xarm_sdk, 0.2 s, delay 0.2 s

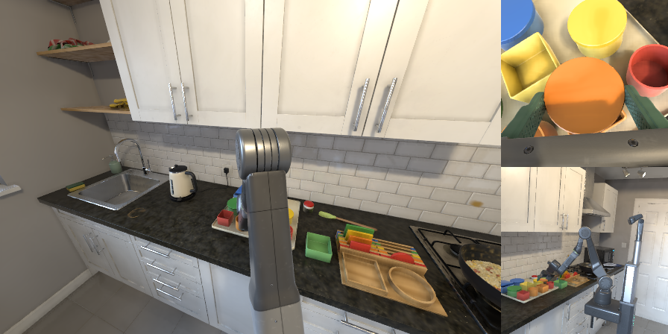R 577 135 127, 63 -23 -74, -48 -86 -14, 89. Base. Camera -80 26 691, 88 25 -40, 27 -96 0
arm.set_servo_cartesian([577.5, 135.1, 126.7, -169.4, -40.8, -36.2])
arm.set_gripper_position(689)
base.move(0.0, 0.0, 0.0)

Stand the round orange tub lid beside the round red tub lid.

arm.set_servo_cartesian([574.9, 6.3, 144.5, -161.4, -28.6, -75.8])
arm.set_gripper_position(642)
